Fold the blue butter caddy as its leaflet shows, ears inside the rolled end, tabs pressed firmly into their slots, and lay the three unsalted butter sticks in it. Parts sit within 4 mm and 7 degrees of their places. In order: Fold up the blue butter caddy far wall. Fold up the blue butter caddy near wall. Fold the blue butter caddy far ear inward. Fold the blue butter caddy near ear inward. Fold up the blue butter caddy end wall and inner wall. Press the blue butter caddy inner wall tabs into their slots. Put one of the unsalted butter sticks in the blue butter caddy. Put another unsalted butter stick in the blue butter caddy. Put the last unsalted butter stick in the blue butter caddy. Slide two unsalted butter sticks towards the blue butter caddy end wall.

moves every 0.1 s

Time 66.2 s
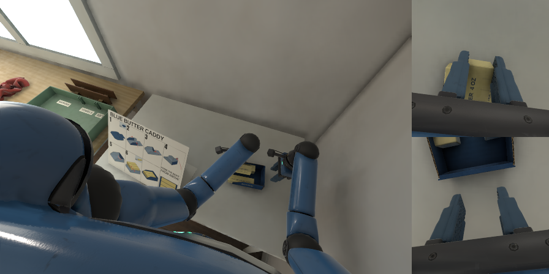C555 R578696337480598504521500598044e566644258 L524698348471596506522500598031e482646291

L500522499
L501521500
L500517500
L500513500
L500511499
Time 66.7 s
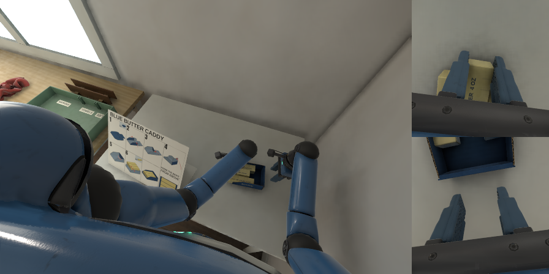C555 R578696337480598504521500598044e566644258 L524708348471596506522500598031e482646291

L500508500500500500513
L500504500
L500501500
hold
hold
hold
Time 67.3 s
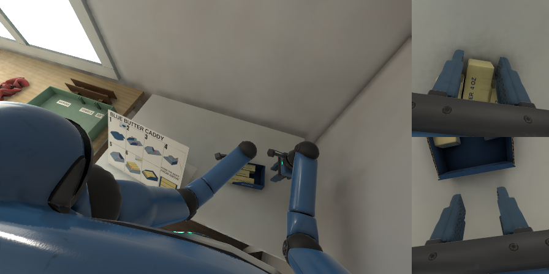C555 R578696337480598504521500598044e566644258 L524709348471596506522500598044e482646291

R498507499 L489495502
R496514499 L480490504500500498481
R495516499 L483493504498500492500
R495513499 L490498502496500485500
R497507499 L495502501495500478500
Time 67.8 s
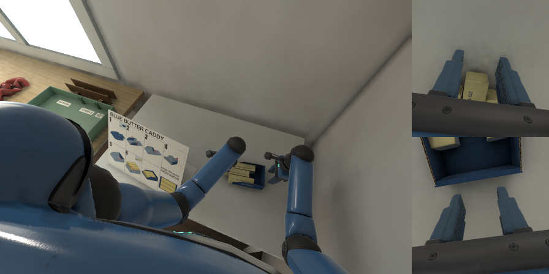C555 R576702337480598504521500598044e566644258 L518707350483598503522500598044e475648288

L498502500495500475500
L500501500497500484500
hold
L501500500500500499500
hold
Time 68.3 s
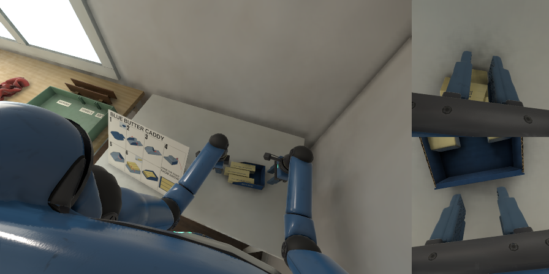C555 R576703337480598504521500598044e565644257 L518708350507600499522500598025e469650284

hold
hold
hold
hold
R498507500 L506500498
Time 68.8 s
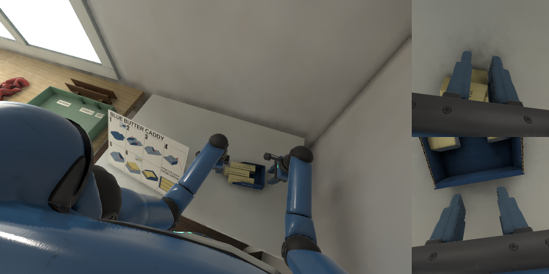C555 R576703337480598504521500598044e566644257 L518708350507600499522500598025e469650284

R495513501 L513500497
R493512501 L515500497
R493507502501501500500 L513499497
R496504501 L512500496
L513500496
